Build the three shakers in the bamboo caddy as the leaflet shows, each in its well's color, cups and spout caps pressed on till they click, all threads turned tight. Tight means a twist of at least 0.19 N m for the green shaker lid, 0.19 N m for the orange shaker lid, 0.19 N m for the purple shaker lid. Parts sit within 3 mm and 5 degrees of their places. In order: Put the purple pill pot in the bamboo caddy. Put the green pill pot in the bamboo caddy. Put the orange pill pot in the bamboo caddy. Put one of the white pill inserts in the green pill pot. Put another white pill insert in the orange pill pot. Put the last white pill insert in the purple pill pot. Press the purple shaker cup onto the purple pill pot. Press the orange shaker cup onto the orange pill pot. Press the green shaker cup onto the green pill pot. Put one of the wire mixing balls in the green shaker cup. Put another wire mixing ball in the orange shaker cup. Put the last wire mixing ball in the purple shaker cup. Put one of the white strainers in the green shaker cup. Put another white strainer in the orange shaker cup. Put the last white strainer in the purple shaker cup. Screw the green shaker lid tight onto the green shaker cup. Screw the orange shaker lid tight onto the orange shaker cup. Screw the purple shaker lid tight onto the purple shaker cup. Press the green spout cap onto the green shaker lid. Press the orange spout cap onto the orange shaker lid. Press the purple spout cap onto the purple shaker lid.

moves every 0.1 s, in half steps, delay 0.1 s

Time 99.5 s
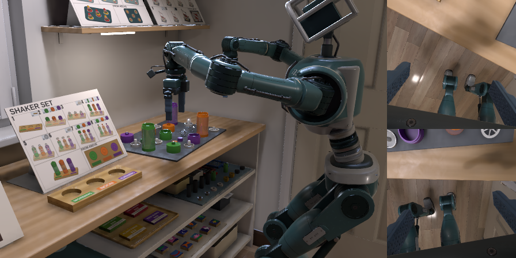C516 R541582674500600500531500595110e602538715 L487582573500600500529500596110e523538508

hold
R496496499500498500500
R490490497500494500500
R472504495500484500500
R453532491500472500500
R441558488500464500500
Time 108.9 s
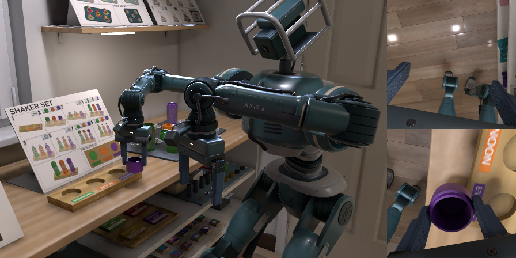C516 R450618553500600500402500518056e465561628 L508592442500600500441500581110e582548432

R420514571
R445526549
R473532524
R492522508
hold
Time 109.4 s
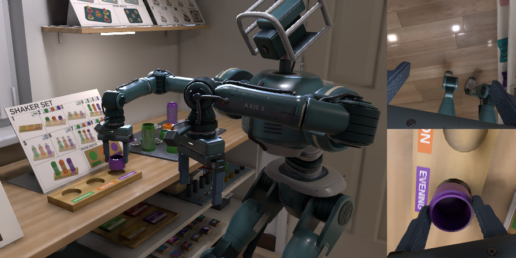C516 R436624566500600500402500518056e468564634 L508592442500600500441500581110e582548432

R500500500
hold
hold
R501504498e499492496
R501508498
R501510498
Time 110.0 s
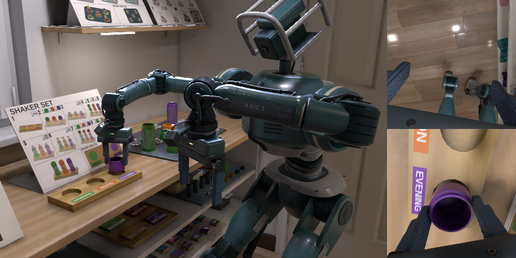C516 R436625566500600500402500518056e468563633 L508592442500600500441500581110e582549432

R500512500
R500514500
R500514500
R500518500
R500522500
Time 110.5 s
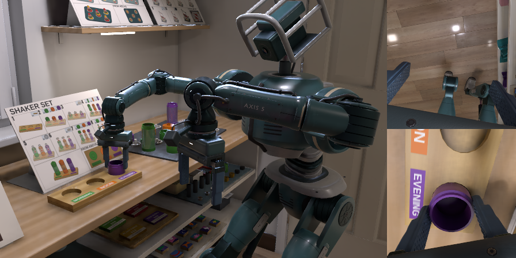C516 R436628566500600500402500518056e467564633 L508592442500600500441500581110e582549432

R500516500
hold
hold
R500500500500500500513
hold
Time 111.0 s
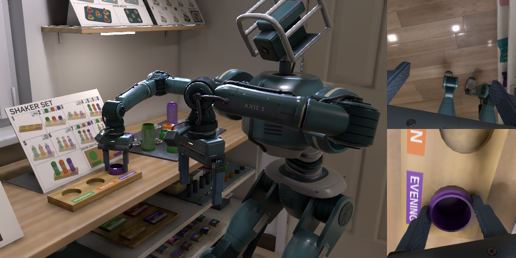C516 R436631566500600500402500518057e467565633 L508592442500600500441500581110e582549432

hold
hold
R500498500
R500482500
R501462504
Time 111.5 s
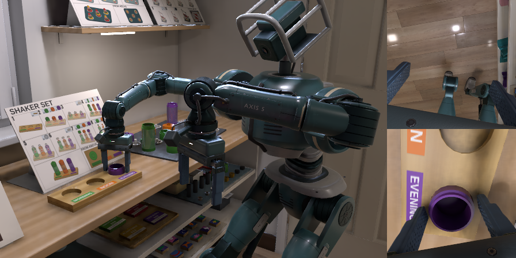C516 R436629566500600500402500518069e467564633 L508592442500600500441500581110e582549432

R509446527
R518440555500502500500
R524448579500504500500
R527460590501504498500
R529466597501504498500
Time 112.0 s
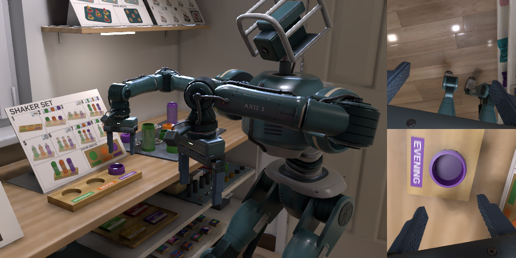C516 R440616581500600500402500520069e477564647 L508592442500600500441500581110e582549432

R531470600500504500504
R533472600500504500500
R531472598501504498500
R531470600502504499500
R531472600502504499500
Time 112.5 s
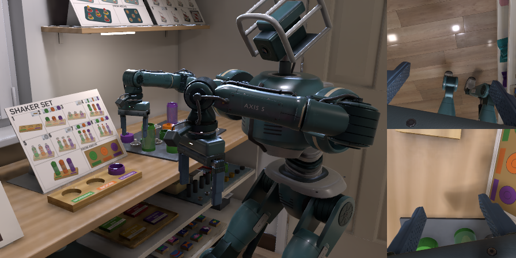C516 R448608608500600499403500523073e496569664 L508592442500600500441500581110e582549432

R531474600500504500500
R531476600500504500500e574510531
R533480600501504498500e577494528
R531486600502504499500e584476527
R532496602502506501500e585466521
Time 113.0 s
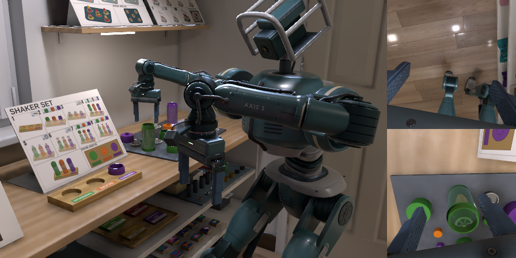C516 R457602635500600499404501527073e517569673 L508591442500600500441500581110e582548432

R532508602e587456516 Le500504500
R531522600500504500500e581452508
R530534595500504500500e568468502
R529546591500504500500
R528556588502504501500
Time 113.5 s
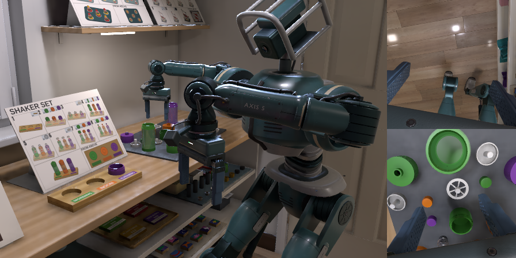C516 R465609660500600499405501531073e537561675 L508592442500600500441500581110e582548431

R526558586502504501500
R525556582502504501500
R520546562
R512532539500502500500
R505516518
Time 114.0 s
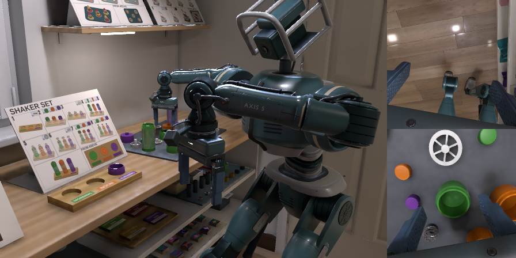C516 R470622678500600499406500533073e544563675 L508591442500600500441500581110e582548431

hold
hold
hold
R500510500
R500520500
R500532500e496514501
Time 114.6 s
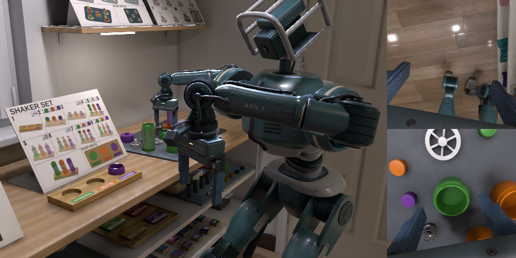C516 R470624679500600499406500534073e544563675 L508592442500600500441500581110e582548431

R500538500e496514501
R500532500e496512501
R500520500502500501460
R500512500502500501460
R500506500500500500460
